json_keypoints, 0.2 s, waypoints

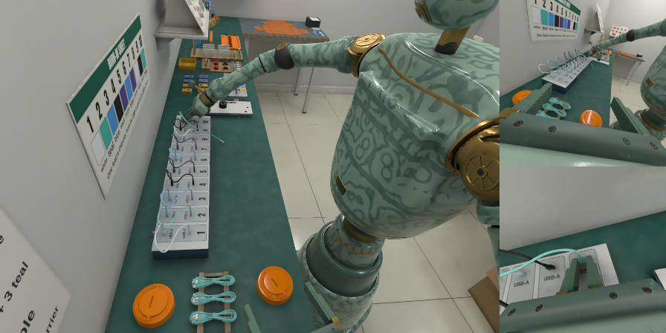R 608 -546 66, 72 -3 -69, -5 -100 -2, 14. L 408 312 227, 22 -95 -20, -97 -23 -1, 110. Base. Camera 532 495 717, -17 -73 -66, -99 15 9
{"right": {"points": [521.6, -542.5, 149.2, 609.3, -528.8, 66.8, 607.5, -563.0, 66.2]}, "left": {"points": [381.4, 426.5, 252.1, 344.9, 297.4, 226.9, 471.5, 326.9, 228.1]}, "base": [0.0, 0.0, 0.000]}

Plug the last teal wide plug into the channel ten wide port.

{"right": {"points": [521.6, -543.5, 148.8, 609.7, -522.3, 66.4, 607.1, -571.4, 65.6]}, "left": {"points": [381.4, 426.5, 251.9, 344.9, 297.4, 226.7, 471.6, 326.9, 227.9]}, "base": [-0.1, 0.0, 0.000]}
